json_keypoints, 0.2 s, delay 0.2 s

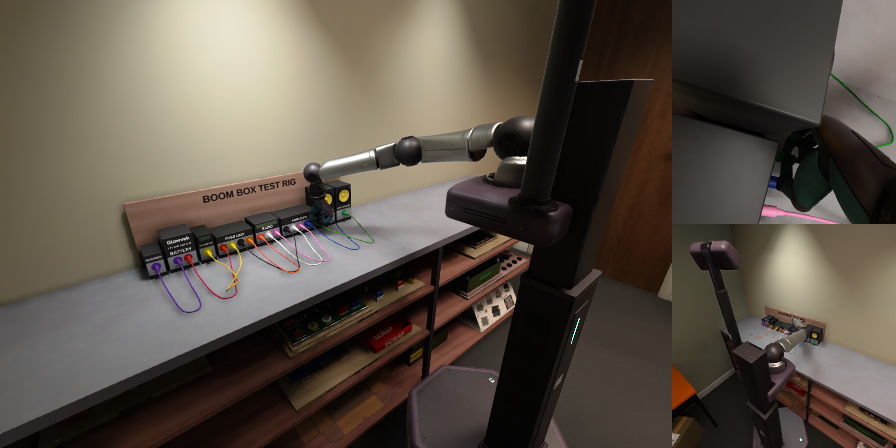R 692 229 30, 26 40 -88, -20 -87 -45, 0, tips 14 37 105, 19 58 108, 6 46 63, -10 44 55, -22 42 50. Base. Camera -317 828 515, 76 -53 -38, -58 -81 -3
{"arm": {"points": [661.7, 181.5, 135.3, 694.4, 238.1, 34.2, 690.5, 220.7, 25.2], "thumb": [13.6, 37.2, 104.6], "index": [18.7, 57.7, 107.6], "middle": [6.1, 45.5, 62.7], "ring": [-9.9, 43.7, 55.2], "little": [-22.0, 42.0, 50.2]}, "base": [0.0, 0.0, 0.000]}

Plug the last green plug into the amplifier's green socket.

{"arm": {"points": [676.4, 180.8, 137.4, 710.0, 236.6, 36.1, 705.6, 219.3, 27.1], "thumb": [22.5, 63.5, 85.9], "index": [24.5, 31.3, 86.1], "middle": [6.2, 45.5, 61.9], "ring": [-10.0, 43.9, 55.1], "little": [-22.2, 42.3, 49.5]}}
